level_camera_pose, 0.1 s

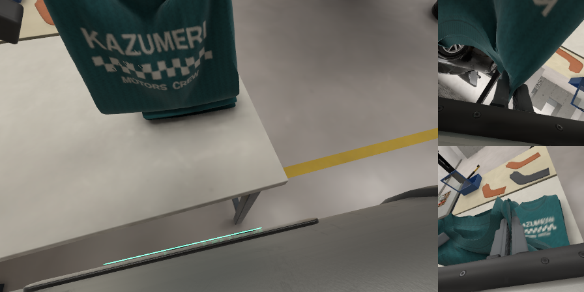R -20 74 349, -48 42 77, 88 29 38, 5. L -196 75 312, 11 42 90, -94 34 -4, 8. Base. Head -12 60. Camera 1261, 0 87 50, 100 0 0
R495519337452542577588529538005 L451519328511542590406534496008 B500500500 E500500

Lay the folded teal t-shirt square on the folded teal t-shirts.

R495519337452542577588529539000 L451519328511542590406534496006
